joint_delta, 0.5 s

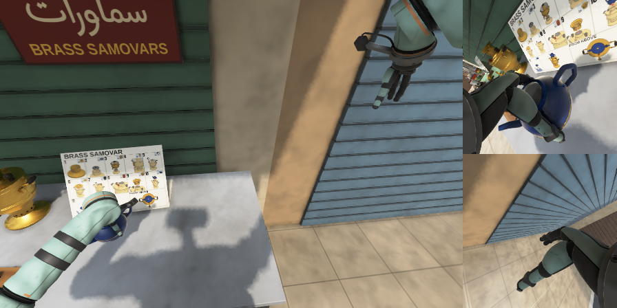R joints 124 80 -104 83 -137 114 -138, 520 -440 576, 0 0 -100, 50 -87 0, 81, tips 13 -10 103, 18 89 104, 3 90 105. L joints 28 40 -24 91 46 -111 114, 516 365 159, -1 0 -100, -60 -80 0, 81, tips 13 17 100, 18 -95 100, 3 -94 103. Torso joints 319. Base. Camera 111 -9 743, 80 -9 -60, -10 -99 1

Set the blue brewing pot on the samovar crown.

R500501500501500500500500t500500500 L599574514472607619206500t499480505i499516504m500511502 B500500500
